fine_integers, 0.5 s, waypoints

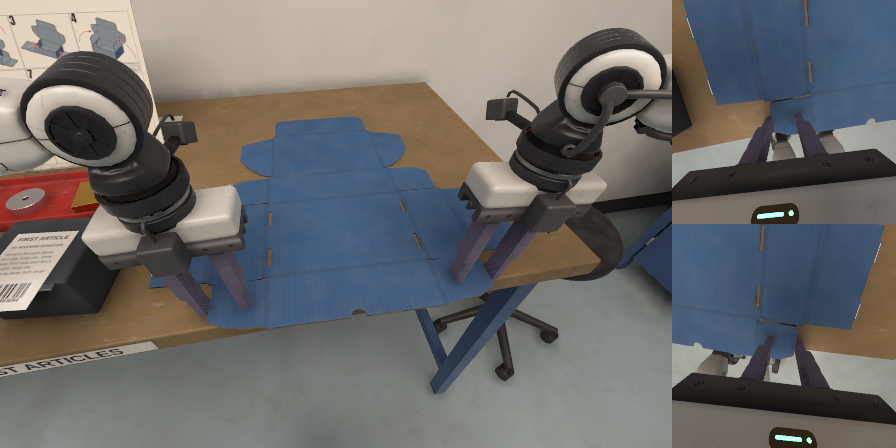R 381 -232 19, -1 7 -100, 3 -100 -7, 42. L 368 117 18, 0 -7 -100, 4 -100 7, 42. Base. Head -6 46. Camera 150 -8 373, 69 -7 -72, -10 -99 0
38128,-23159,1937,-30680,-488,93,4199,36821,11666,1813,30725,614,-36,4184,0,0,0,-1051,8030

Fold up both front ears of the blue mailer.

37984,-19030,7863,-29203,-552,83,4041,36915,7599,7773,29220,629,44,4024,-10,-3,-5,-1077,8022
